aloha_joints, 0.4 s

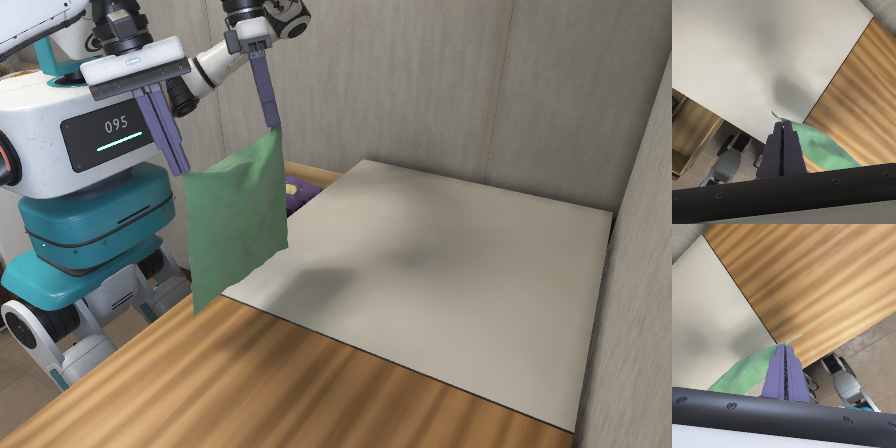R joints 128 31 -83 101 -66 102 119, 405 -98 1122, 26 5 -96, -67 -71 -22, 2. L joints 127 37 -82 103 -66 104 116, 404 133 1122, 26 -5 -97, 67 -71 21, 2. Torso joints 270. Base. Camera 935 -567 1417, -43 75 -51, 87 49 -1
[2.219, 0.640, -1.423, 1.798, -1.149, 1.811, 2.026, 0.01, 2.232, 0.541, -1.440, 1.758, -1.148, 1.774, 2.079, 0.01, 0.270, 0.000, 0.000, 0.000]

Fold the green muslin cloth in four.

[2.219, 0.656, -1.419, 1.827, -1.142, 1.808, 2.040, 0.04, 2.232, 0.536, -1.440, 1.771, -1.140, 1.774, 2.095, 0.00, 0.270, 0.000, 0.000, 0.000]
